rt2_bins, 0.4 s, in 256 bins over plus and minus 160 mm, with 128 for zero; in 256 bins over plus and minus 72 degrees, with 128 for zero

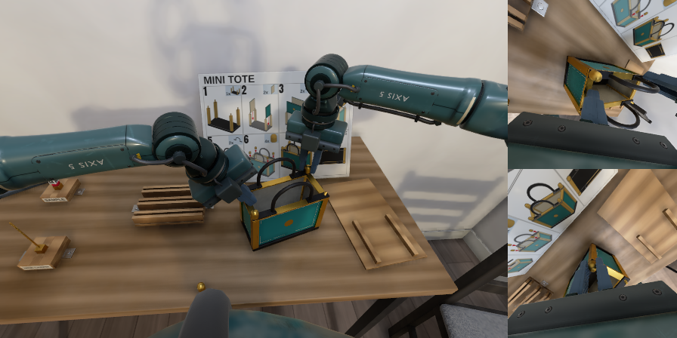R 499 -201 141, 1 -1 -100, -57 -82 0, 15. L 427 -53 137, 12 -51 -85, 19 -83 52, 0. Base. Head -9 43. Camera 110 -13 521, 72 -11 -69, -15 -99 0

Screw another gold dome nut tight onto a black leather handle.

0 128 128 128 128 128 128 195 128 128 128 128 128 128 254 128 128 128 128 128
